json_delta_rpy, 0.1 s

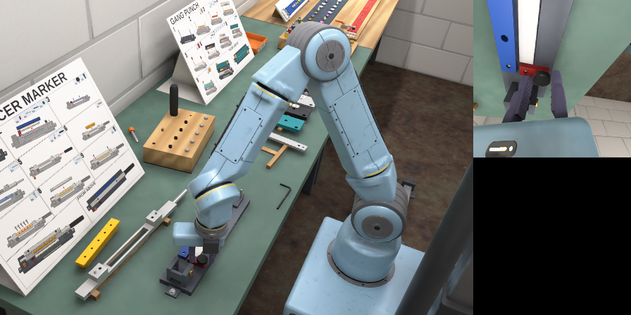R 362 243 901, 0 0 -100, -89 -46 0, 30. Base. Camera 85 862 1717, 28 -73 -62, -90 -42 9

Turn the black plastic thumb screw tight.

{"arm": {"position": {"x": 2.5, "y": -2.1, "z": 0.0}, "rotation": {"roll": -0.1, "pitch": 0.0, "yaw": 11.8}}}
